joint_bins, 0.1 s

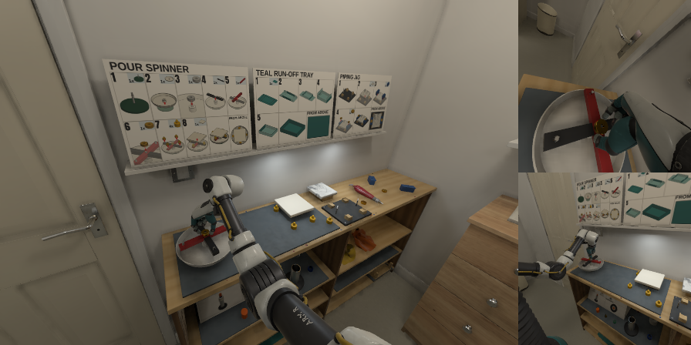R joints 52 11 71 37 -96 -43, 634 -237 102, 1 0 -100, 66 75 0, 20, tips 15 23 124, 15 71 125, 7 44 74, -10 40 66, -21 39 60. Torso joints 345. Base. Head -38 24. Camera 86 -61 618, 71 -56 -44, -61 -79 2

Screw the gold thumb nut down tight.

129 128 126 129 127 125 53 128 128 128 128 128 128 128 128 128 128 128 128 128 128 128 128 128 128 128 128 128
